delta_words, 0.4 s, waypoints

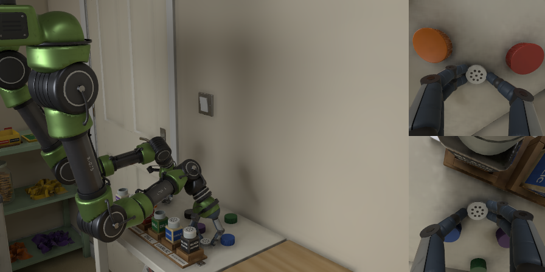R -1 729 1319, -2 100 1, -91 -2 42, 32, tips 0 -25 145, 12 24 146, -12 24 146. L -154 729 1669, 0 100 -2, 31 2 95, 32, tips 0 25 145, 12 -24 147, -12 -24 146. Base. Camera 1596, 0 27 96, 100 1 0

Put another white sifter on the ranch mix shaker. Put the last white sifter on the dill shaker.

R left 2 up 8 away 2 ccw 1 close 18t500514496i500489497m500490498 L left 3 up 6 near 2 tipaway 0 close 18t500486496i500511497m500508498 B500500500
